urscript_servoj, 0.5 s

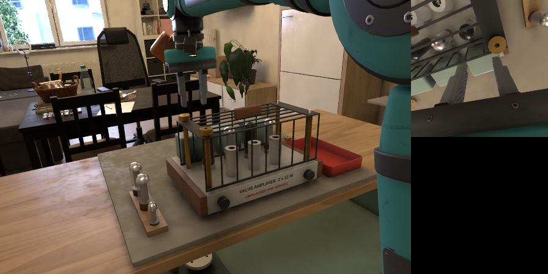R joints 27 6 85 0 89 2, 644 -303 240, 0 -1 -100, 49 87 -1, 38. Camera 146 177 399, 65 -67 -35, -73 -68 -6
servoj([0.4774, 0.1009, 1.4803, -0.0071, 1.5540, 0.0333])
rq_move(167)

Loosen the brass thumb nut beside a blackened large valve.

servoj([0.4293, 0.0711, 1.5649, -0.0027, 1.5035, 0.4837])
